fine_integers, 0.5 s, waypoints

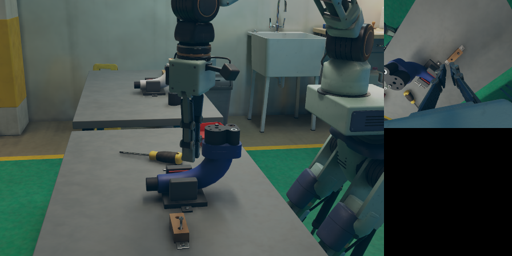R 538 370 171, 1 0 -100, 50 86 1, 14. Base. Camera 662 1175 476, -15 -94 -30, -99 15 2
53764,37019,17087,8163,30226,65,1391,0,0,0

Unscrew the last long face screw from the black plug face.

49334,29016,22082,21942,22320,-61,1391,18,-3,0
